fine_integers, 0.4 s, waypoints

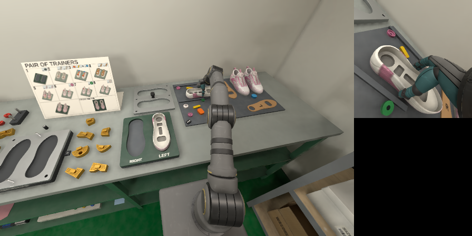R 687 -164 857, -1 1 -100, 100 -1 -1, 66, tips 13 1 105, 18 78 106, 3 81 105. Base. Head -12 48. Camera 17 142 1390, 65 -14 -74, -21 -98 0
68657,-16435,85716,-22316,-21990,-15,6603,1289,93,10478,1793,7842,10583,338,8070,10508,0,0,0,-2091,8390

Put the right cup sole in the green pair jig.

68657,-16435,88716,-22488,-21971,26,5002,1301,674,10521,1781,7428,10632,337,7837,10509,9,34,4,-2086,8391
